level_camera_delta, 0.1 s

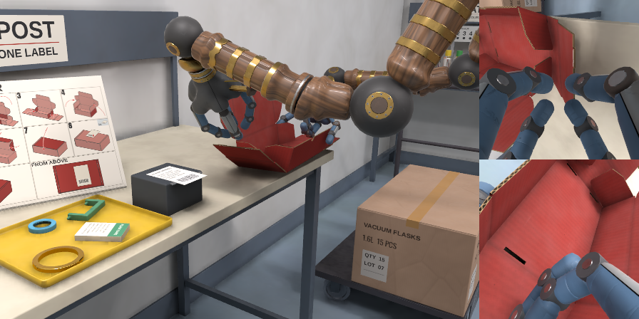R 195 353 1441, -48 53 -70, -83 -1 56, 177, tips 0 -96 180, -25 0 112, -10 101 181, 17 0 147. L -10 262 1136, 36 78 50, 26 43 -86, 26, tips 0 23 179, 23 0 179, 0 -22 179, -22 0 179. Base. Camera 1264, 0 29 96, 100 0 0

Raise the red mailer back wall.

R500500500500500500485t500502501i500500501m500498500r504500495 L492523489512500493501t500500500i500500500m500499500r500500500 B500500500
